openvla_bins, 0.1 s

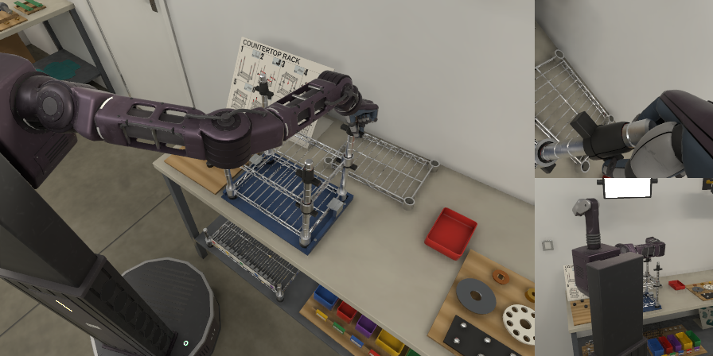R 238 -122 882, 26 74 62, 64 -61 46, 4, tips 13 26 105, 14 49 106, 5 37 57, -8 35 50, -18 34 45. Base. Camera 934, -6 -64 -76

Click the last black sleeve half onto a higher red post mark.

128 129 128 128 128 128 0 129 126 129 128 129 128 128 128 128 128 128 128 128 128 128 128 128 128
